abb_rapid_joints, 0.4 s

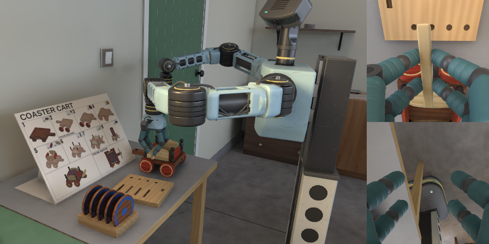R joints 110 35 -120 78 -71 77 -37, 561 -223 158, 1 -1 -100, -30 -95 0, 47, tips 19 -32 131, 19 32 131, -19 31 131, -19 -31 131. L joints 88 48 -91 107 -92 88 58, 458 177 127, -1 1 -100, 100 -2 -1, 5, tips 19 8 130, 19 -13 131, -19 -11 131, -19 11 130. Torso joints 680. Base. Camera 91 1117 533, 26 -92 -28, -96 -28 5
T_ROB_R: MoveAbsJ [110.4,35.4,-119.6,77.8,-70.5,76.9,-36.7], vmax, fine, tool0;
T_ROB_R: g_MoveTo 46.9;
T_ROB_R: Set_thumb [18.5,-31.6,131.3];
T_ROB_R: Set_index [18.6,31.6,131.4];
T_ROB_R: Set_middle [-18.6,31.0,130.8];
T_ROB_R: Set_ring [-18.6,-31.5,131.2];
T_ROB_L: MoveAbsJ [88.3,47.9,-91.4,106.7,-91.7,88.2,57.6], vmax, fine, tool0;
T_ROB_L: g_MoveTo 4.8;
T_ROB_L: Set_thumb [19.0,8.3,130.0];
T_ROB_L: Set_index [18.6,-12.8,130.9];
T_ROB_L: Set_middle [-18.6,-10.6,130.9];
T_ROB_L: Set_ring [-18.6,10.6,130.1];
Set_torso [679.7];
Set_base [0.0,0.0,0.0];

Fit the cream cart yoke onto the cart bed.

T_ROB_R: MoveAbsJ [110.4,35.5,-119.5,77.9,-70.5,76.9,-36.7], vmax, fine, tool0;
T_ROB_R: g_MoveTo 46.8;
T_ROB_R: Set_index [18.6,31.5,131.5];
T_ROB_R: Set_middle [-18.6,30.8,130.9];
T_ROB_R: Set_ring [-18.6,-31.4,131.2];
T_ROB_L: MoveAbsJ [91.3,26.8,-89.0,82.1,-89.4,91.9,53.5], vmax, fine, tool0;
T_ROB_L: g_MoveTo 0.0;
T_ROB_L: Set_thumb [18.7,-18.1,112.6];
T_ROB_L: Set_index [18.6,28.3,100.4];
T_ROB_L: Set_middle [-18.6,29.5,100.4];
T_ROB_L: Set_ring [-18.6,-27.6,101.1];
Set_base [0.0,-0.1,0.0];
